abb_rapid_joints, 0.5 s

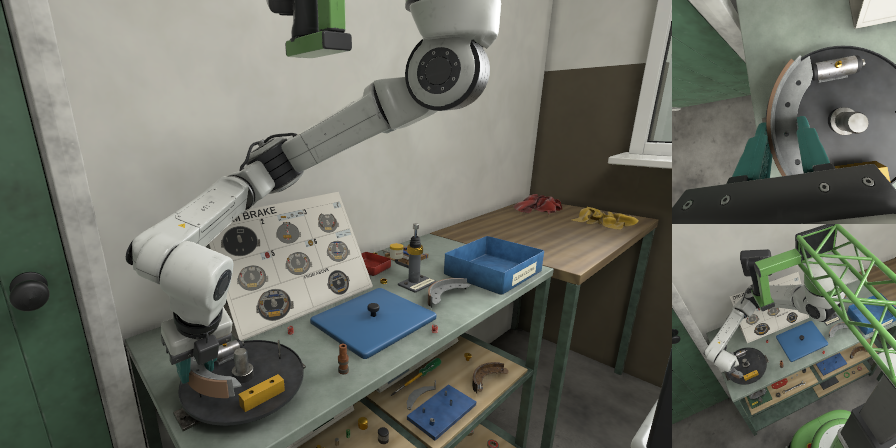R joints -22 66 -106 96 -136 93 126, 518 405 892, 42 1 -91, 1 -100 0, 32. Torso joints 559. Base. Camera -78 554 1313, 76 -59 -29, -62 -78 -3
MoveAbsJ [-22.3,66.1,-105.8,96.5,-136.4,92.6,125.7], vmax, fine, tool0;
g_MoveTo 32.2;
Set_torso [558.8];
Set_base [0.0,0.0,0.0];

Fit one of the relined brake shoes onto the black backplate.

MoveAbsJ [-22.6,65.2,-106.3,95.0,-137.2,91.6,125.5], vmax, fine, tool0;
g_MoveTo 1.4;
